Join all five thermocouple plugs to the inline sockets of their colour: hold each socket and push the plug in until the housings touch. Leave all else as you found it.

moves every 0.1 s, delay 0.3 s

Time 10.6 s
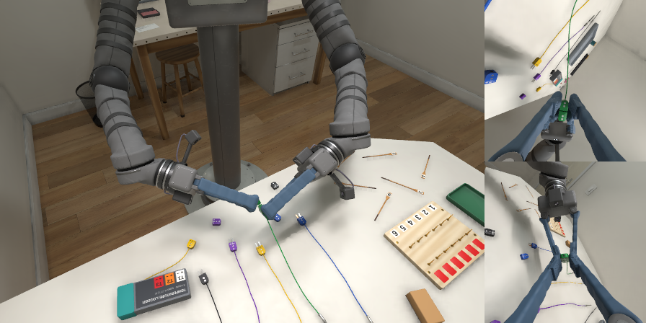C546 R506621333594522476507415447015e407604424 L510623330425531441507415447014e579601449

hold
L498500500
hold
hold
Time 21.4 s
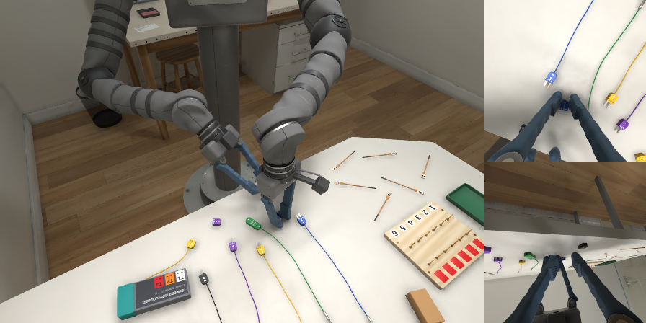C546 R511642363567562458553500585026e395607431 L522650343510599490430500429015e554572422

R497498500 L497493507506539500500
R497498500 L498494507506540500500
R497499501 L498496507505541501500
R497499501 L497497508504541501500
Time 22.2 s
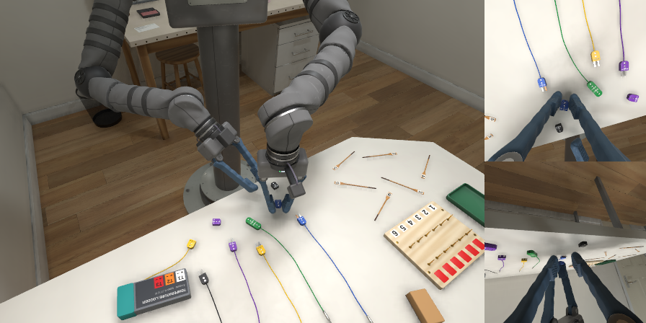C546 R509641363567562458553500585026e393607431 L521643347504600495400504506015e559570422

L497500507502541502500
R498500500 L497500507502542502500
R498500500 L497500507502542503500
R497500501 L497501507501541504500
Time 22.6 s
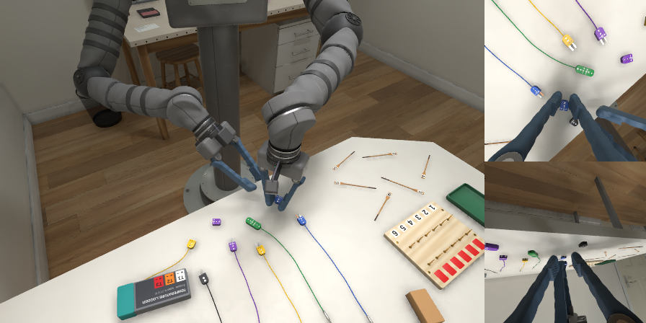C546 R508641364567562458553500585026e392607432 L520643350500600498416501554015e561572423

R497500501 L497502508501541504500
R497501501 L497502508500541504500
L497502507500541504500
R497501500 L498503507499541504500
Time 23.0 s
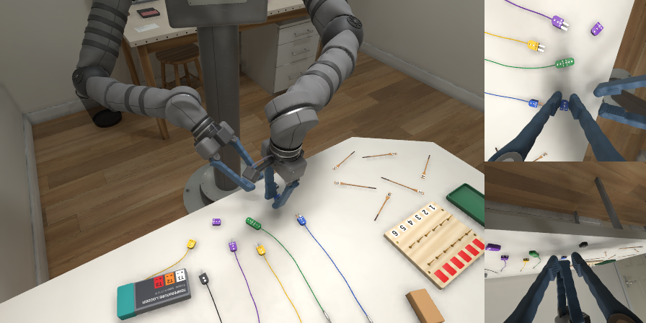C546 R507641364567562458553500585026e391606432 L519643352496600501453497588015e562574424

R497501500 L498504507499541505500
R497502501 L497505507499539505500
R498502501 L497505507499535504500
R498502501 L497507506499530504500
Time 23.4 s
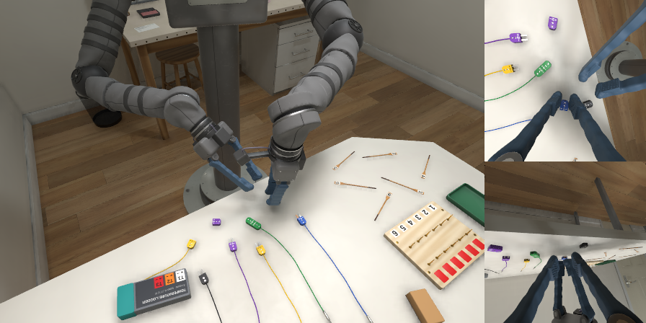C546 R507641364567562458553500585026e391606432 L518644355492600504502496600015e563576425

R498502500 L498510505499524503500
R498503500 L499512503499516502500
R498503500 L500513502499509501500
L500510501499504501500
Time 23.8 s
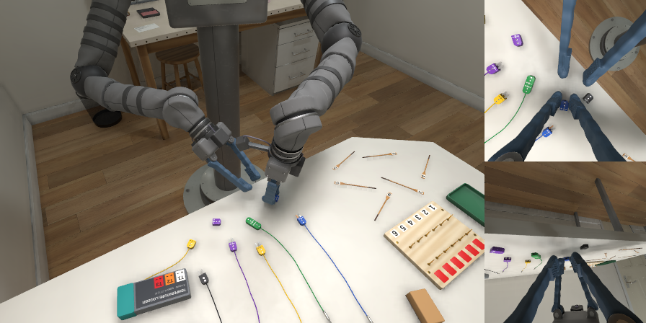C546 R506642364567562458553500585026e390606433 L517646357489599507543498590015e563579427

hold
hold
hold
L500500500500500500511
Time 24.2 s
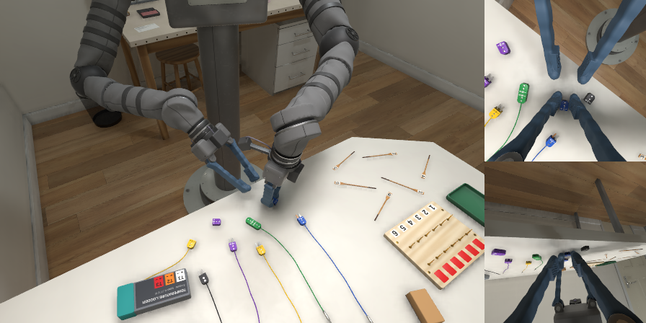C546 R505642364567562458553500585026e389607433 L517650358488599507553500585015e562581427

hold
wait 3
L501501500
L501500500
R502499499 L501493499500501500500e503493498
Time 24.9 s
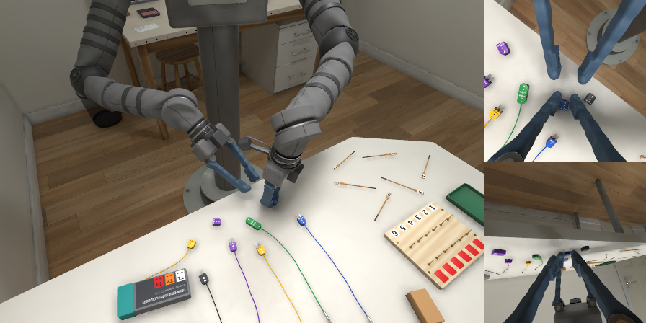C546 R505642364567562458553500585026e389607433 L517650358488599507553501585025e562581428

R506497497 L504487497499503499500
R513495493 L512483488496510497500
R520495489 L522485480492519495500
R524497486 L531489471489526493500
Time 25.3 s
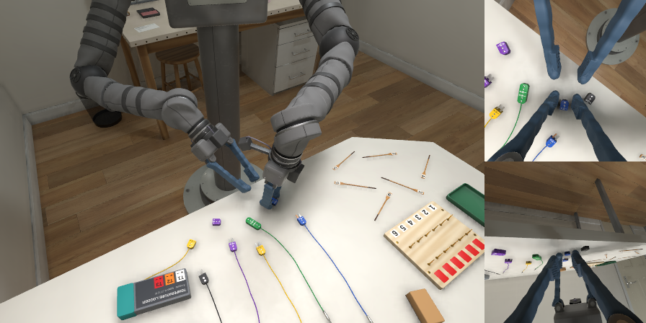C546 R505642364567562458553500585026e389607433 L517650358488599507554500584026e562581427

R526499485 L535493467488530491500
R524502486 L534497467489529490500
R520504488 L530500470491526491500
R515505491 L524503477493520492500
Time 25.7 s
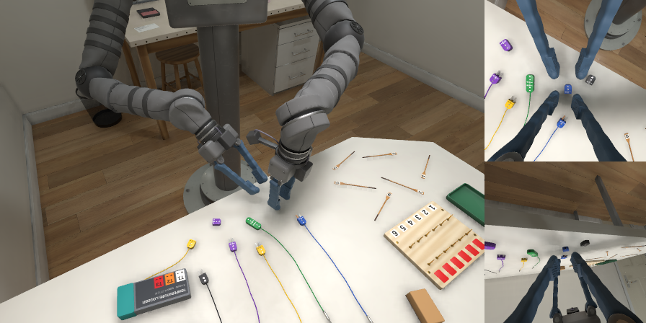C546 R511641361567562458553500585026e395606430 L523644352494600501569504572026e564577426

R511504494 L517504484495515494500
R506503497 L509503491
L504501496498504498500
hold
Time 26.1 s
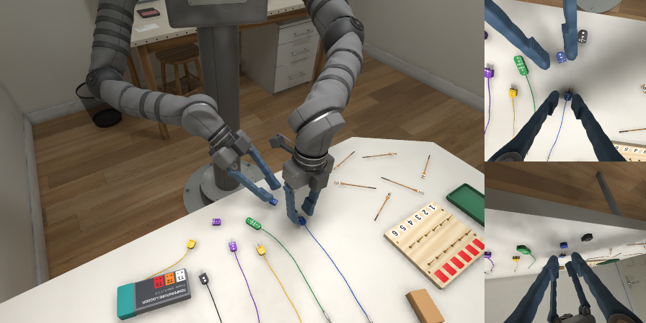C546 R519642356567562458553500585026e404606427 L534644341503600491589502546026e563575425

hold
hold
R500506501500501500500 L500507500
R500512501 L500512500
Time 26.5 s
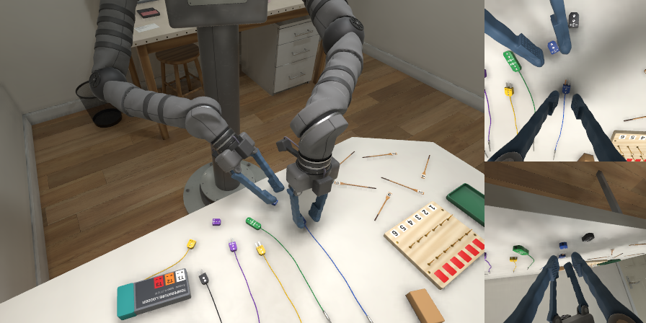C546 R520643355567562458553500585026e406606426 L537645339506599488592500539026e563575425

R500515501 L500515500
R500513500 L500512500
R500510500 L500510500
R500507500 L500507500
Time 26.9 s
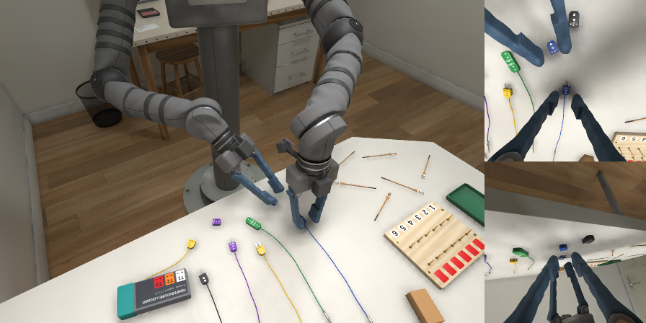C546 R520644356566562458554500584026e406607427 L537647339506599487592500539026e562575425

L500504500
R500503500
L500503500
R500503500500500500490 L500503500500500500490
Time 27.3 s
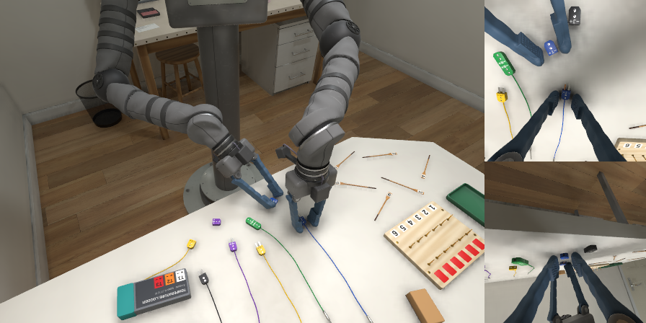C546 R520648356567561458554500584026e406608428 L537650339506599487592500539026e561577425

R500503500500500501490 L500503500500500500490
R500503500500500501490 L500503500500500500490
hold
R500502500500500500484 L500503500500500500484
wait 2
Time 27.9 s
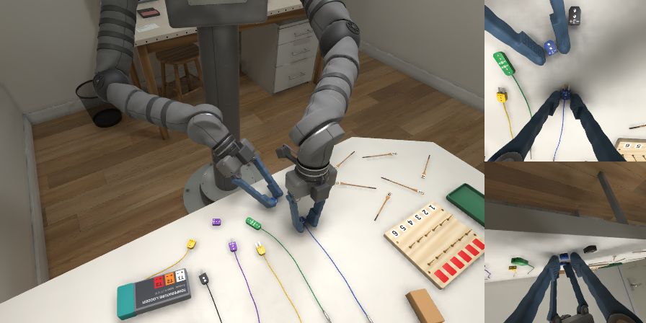C546 R520648356566562457554500584016e407608428 L537650339506599487592500539016e561577425

hold
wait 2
R501493499500502500500 L500494500500499500500
R503485498500506501500 L500485501500497500500
R510480496500515501500 L499479501499493501500
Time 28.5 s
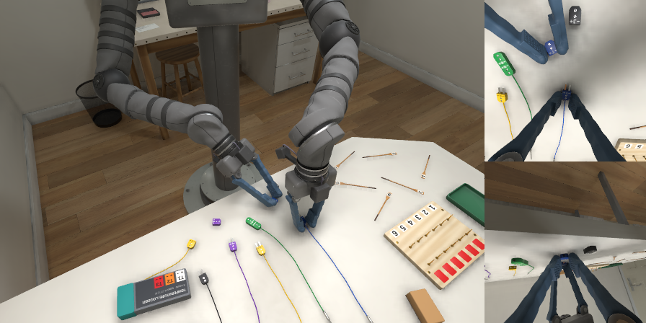C546 R520648356566561457554500584015e406608428 L537650339505599487592500539014e561577425

R516481493500524501500 L499480502499489501500
R517485491499528501500 L499485502500487501500
R516486490498527500500 L499488502500488501500
R513491489498519500500 L498492502500492501500
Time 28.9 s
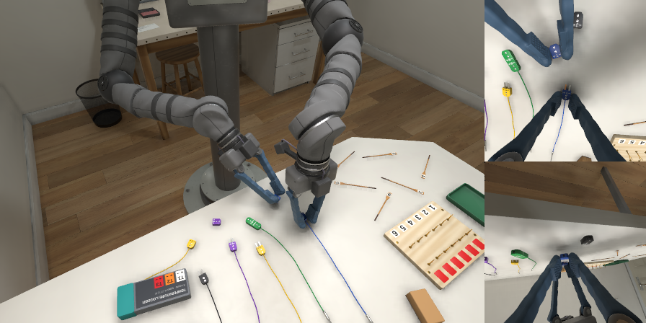C546 R522644355561562451562500578015e409609429 L536646339506599487590501544014e563576425

R511495488499511500500 L497496503
R507498490
hold
L500500501
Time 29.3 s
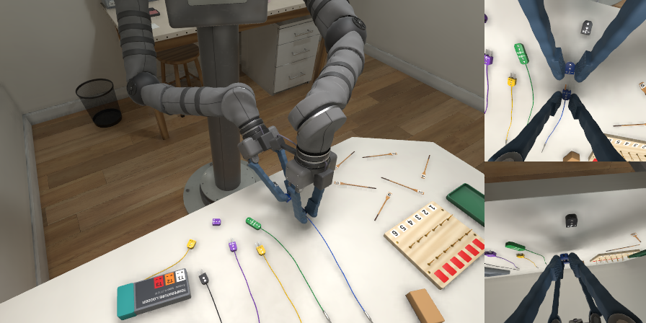C546 R528640351545562435581501558015e426615435 L536642340506599487583502555014e564574425

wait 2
L499500501501499500500
L498500502
L498499503
L498500503
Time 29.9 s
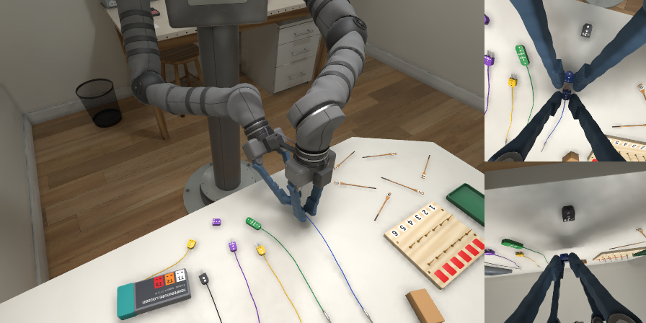C546 R529639349543562434583501556015e430614434 L536641341506599487583502555014e565575425

L498500503
L498500503
L498500503
L498500504
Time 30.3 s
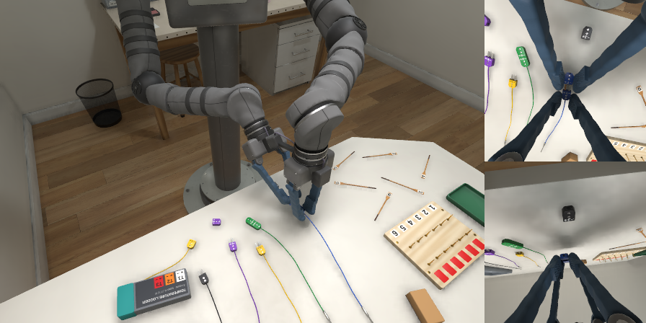C546 R529639349543562434583501556015e430614434 L535641341506599488583502556014e565575426

L498500503
hold
hold
hold
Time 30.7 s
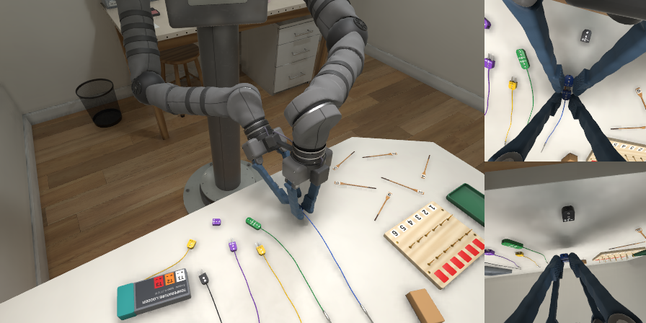C546 R529639350544562434583501556015e430614435 L534641342506599488583502556014e565575426

R501500498 L497500502
R502499497 L495500504
R502499496 L494500505
R503499496 L494500505
L493501506
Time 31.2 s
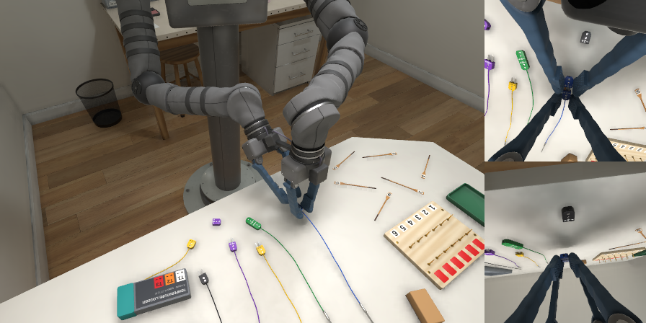C546 R529639350543562435583502556015e430614435 L534642343507599488583501556014e565575426

L492501506
R503498496
L495500504
R502499497 L496500503
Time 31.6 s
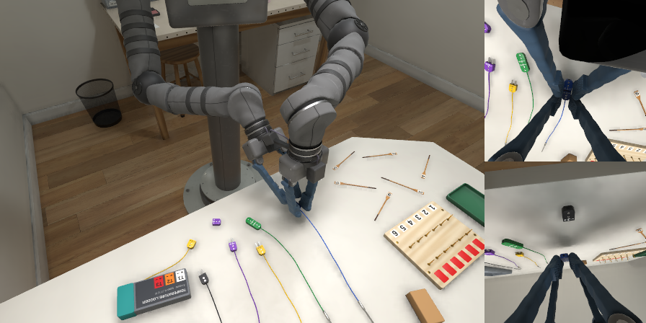C546 R529639349543562435583502556015e431614434 L533642344507599488583501556014e566576426

R501499498 L498500501
hold
hold
hold
R500500500 L500500500
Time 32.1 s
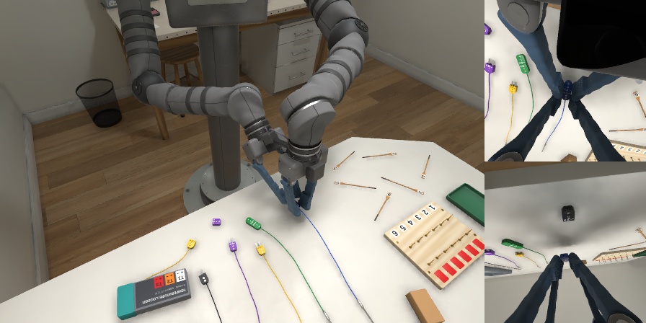C546 R529639350543562435583502556015e430614434 L533641344507599488583501556014e566576427

R499500501 L501500499
hold
hold
hold
R500500501500500500511
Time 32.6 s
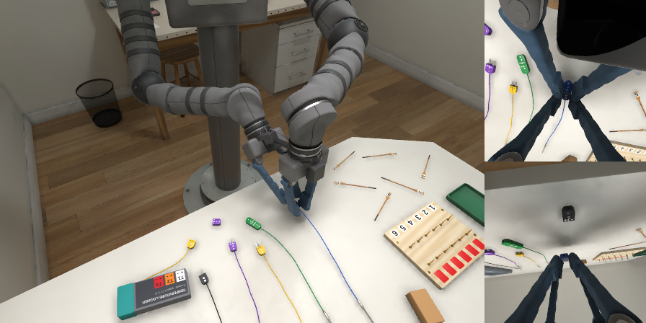C546 R529639350543562434583502556015e430614435 L533642344506599488583502556014e566576427

hold
hold
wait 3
R498499502 L501498499500497500500
R495497506 L502495497500492501500
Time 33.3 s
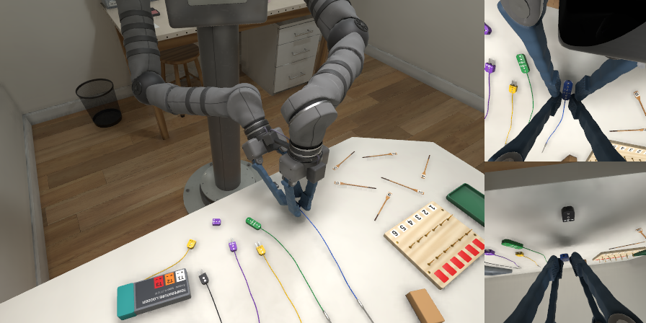C546 R529639350544561434583502556026e430614435 L533642344506599488583501556014e566576426

R490495509500499502500 L502492495500484503500
R485495510501498504500 L502491493500474504500
R481497507502496508500 L501492494500467505500
R479500502503494510500 L500493495500462506500e494490495
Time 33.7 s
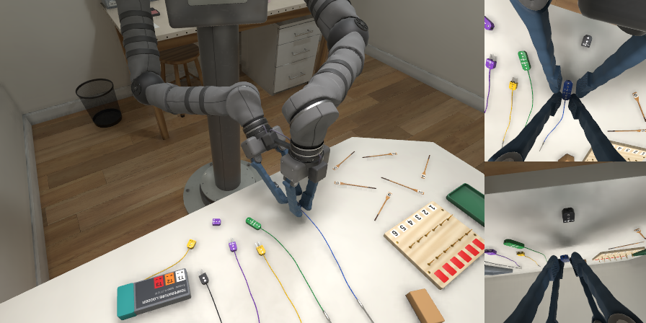C546 R528639351543562434583502556026e429615435 L533641343506599489579502561014e566575426

R477503497504493512500 L498494496500460506500
R477504495505492513500e488485481 L498495496501459505500
R476504494506491514500 L497496497501459505500
R475504493506490515500 L497497498502459505500
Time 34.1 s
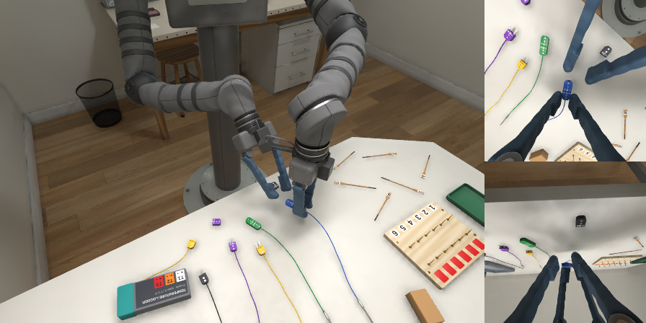C546 R521638353541567438579508561026e425615435 L534638341504599491548506587014e564573425

R475504493507489515500 L496497499502459505500
R475504493507489515500 L495498499502459505500
R475504493507489514500 L495500500502459504500
R475503493507488514500 L495501500502459504500
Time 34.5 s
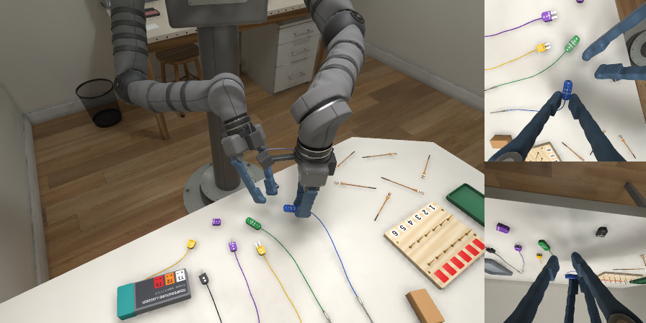C546 R513639351535577447570517570026e421609428 L533636340501600494499506600014e561570423

R475503492508488513500 L493501501503458503500
R476502492508487513500 L493501501503458503500
R477503493508487512500 L493502502504459503500
R477503493508487512500 L493503503504459503500
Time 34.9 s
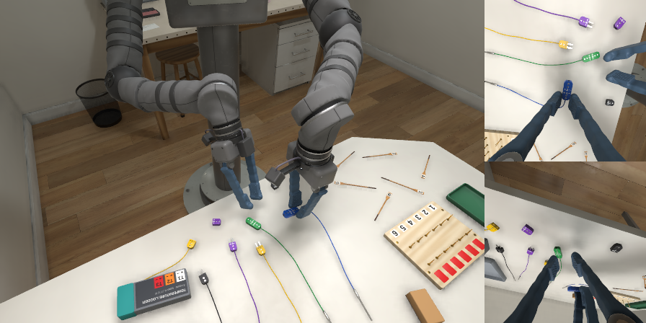C546 R504641348527587458555521580026e419603422 L531636340499600496450503587014e559569422

R477503493509487512500 L492503503504459503500e495497498
R477502492509487511500 L491504503504459502500e496497499
R479502492509487510500 L492505504504458502500
R479502492509488510500 L491506505505458501500
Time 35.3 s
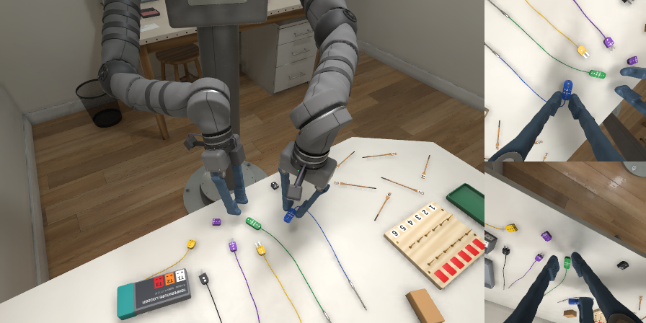C546 R495642346520594471539520590026e418597417 L528637341496600500414497551014e556569421

R480501492509488509500 L490506506505459501500
R481501493508488509500 L489507506505459501500
R482501493508488508500 L489508506505459501500
R484501493508489507500 L488509507506459501500
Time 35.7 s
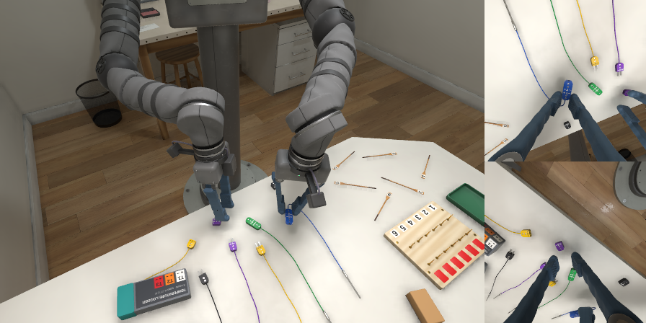C546 R488643343511598484521513597026e421590413 L525639343494600502400494502014e554568421

R486500493507491506500 L488510508506460500500
R491500495505493504500 L487511509506463500500
R494500497503495503500 L488512509505468500500
R497500498 L489514508504473500500
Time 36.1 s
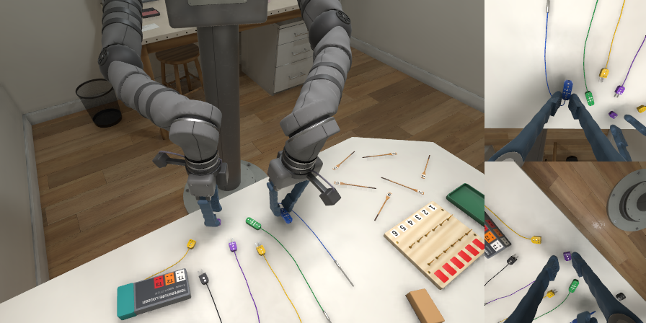C546 R481643340503600496506504600026e426583409 L521642345491599505412494453014e552569421

R499500499501499501500 L492515507503480500500
L494516505502487500500
R500500500 L497514503
hold
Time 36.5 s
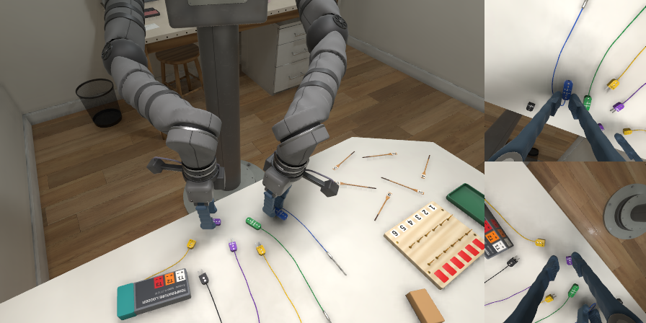C546 R479643339500600500501500600026e431579408 L517646348489599507436499423014e551572422

L499503500500499500500
hold
hold
hold
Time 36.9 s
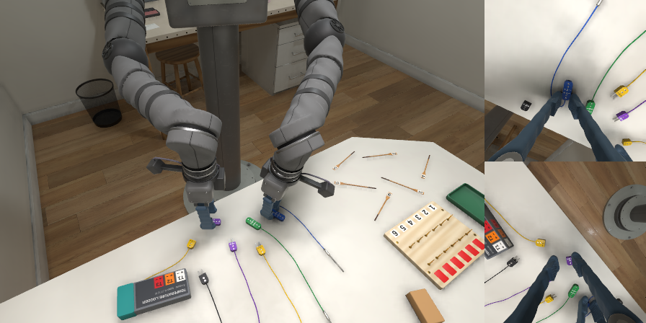C546 R479643339500600500501500600026e431579408 L516650349488599508443500418014e550574422

hold
L500500500500500500512
hold
hold
